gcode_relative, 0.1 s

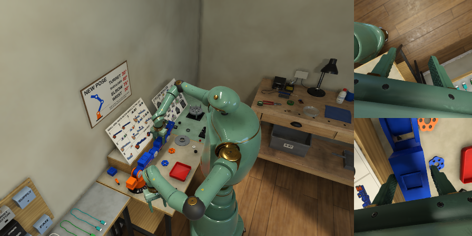R 436 -240 152, 1 1 -100, -89 45 0, 65. L 398 337 231, -12 24 -96, 91 42 -1, 63. Base. Camera 286 1020 1354, 1 -79 -62, -100 -1 -1

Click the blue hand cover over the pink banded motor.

T1 G91 G1 X-0.1 Y0.0 Z10.3
